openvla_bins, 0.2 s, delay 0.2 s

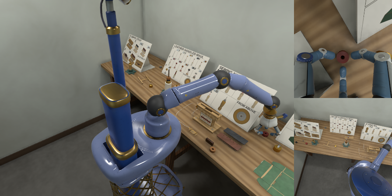R 738 212 1079, 29 75 59, -42 66 -63, 43, tips 0 -30 132, 26 15 133, -26 15 133. Base. Camera 1659, -3 -80 -60

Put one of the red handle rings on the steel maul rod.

128 132 131 128 128 128 77 128 128 128 128 128 128 128 128 128 128 128 128
